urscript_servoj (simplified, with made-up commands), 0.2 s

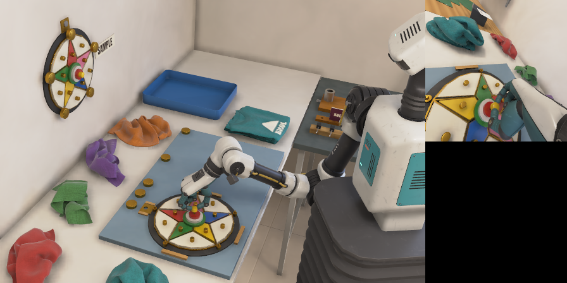R joints 7 8 113 13 -82 -5, 467 -247 872, 0 0 -100, 99 16 0, 6, tips 18 32 107, 18 60 108, 6 45 64, -10 43 56, -22 42 51. Torso joints 381. Base. Camera 621 958 1938, -14 -82 -55, -99 13 5
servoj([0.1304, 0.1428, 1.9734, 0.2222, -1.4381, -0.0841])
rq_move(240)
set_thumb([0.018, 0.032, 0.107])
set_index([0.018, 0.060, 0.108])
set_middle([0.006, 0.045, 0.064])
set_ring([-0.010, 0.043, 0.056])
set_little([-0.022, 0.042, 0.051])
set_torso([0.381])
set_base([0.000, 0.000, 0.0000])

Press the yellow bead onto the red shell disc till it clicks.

servoj([0.1296, 0.1436, 1.9749, 0.2228, -1.4392, -0.0834])
rq_move(255)
set_thumb([0.018, 0.035, 0.105])
set_index([0.019, 0.055, 0.106])
set_little([-0.021, 0.041, 0.052])
